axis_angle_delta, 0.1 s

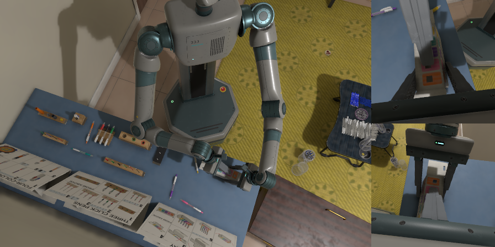R 630 -29 81, 35 46 -82, 79 -61 0, 0. L 634 -16 19, -35 -45 -82, -79 61 0, 65. Base. Camera 847 -242 1552, -33 4 -94, 23 97 -4

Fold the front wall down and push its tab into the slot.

right position: 0.0 0.0 -0.2
left position: 0.1 -0.1 0.0; rotation: 0.90 0.24 -0.36 0.1; gripper: 5.1
base: 0.0 0.0 0.0
